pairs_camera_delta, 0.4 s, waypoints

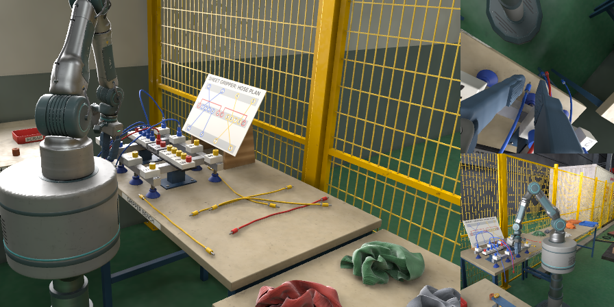R -487 7 1812, -16 91 38, -80 -35 49, 24. Base. Camera 1599, 4 -94 -34

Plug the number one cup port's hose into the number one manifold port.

position x=+9 y=+50 z=+43 rotation rx=+6.2 ry=-5.8 rz=-1.4 | base forward=+0 left=+0 turn_left=+0.0
